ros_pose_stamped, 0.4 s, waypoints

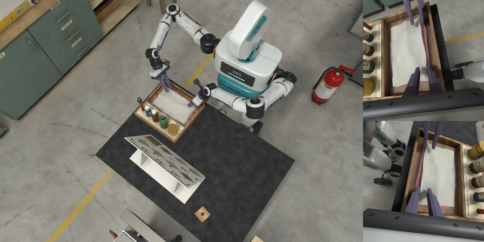R 309 -369 46, 19 49 -85, 98 -7 17, 22. L 322 -189 46, 12 -43 -89, -98 7 -17, 22. Base. Camera 1018 300 1698, -31 -26 -91, -55 83 -5
right_pose: {position: {x: 0.3094, y: -0.3686, z: 0.0455}, orientation: {x: -0.689, y: -0.672, z: -0.246, w: 0.114}}
right_gripper: {position: 0.0223}
left_pose: {position: {x: 0.3217, y: -0.1887, z: 0.0459}, orientation: {x: 0.651, y: -0.723, z: 0.206, w: 0.101}}
left_gripper: {position: 0.0216}
base: {forward: 0.0000, left: 0.0000, turn_left: 0.000}

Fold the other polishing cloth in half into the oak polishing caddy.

right_pose: {position: {x: 0.3095, y: -0.3687, z: 0.0562}, orientation: {x: -0.690, y: -0.672, z: -0.241, w: 0.119}}
left_pose: {position: {x: 0.3217, y: -0.1888, z: 0.0561}, orientation: {x: 0.652, y: -0.722, z: 0.205, w: 0.106}}
base: {forward: -0.0002, left: 0.0000, turn_left: 0.000}
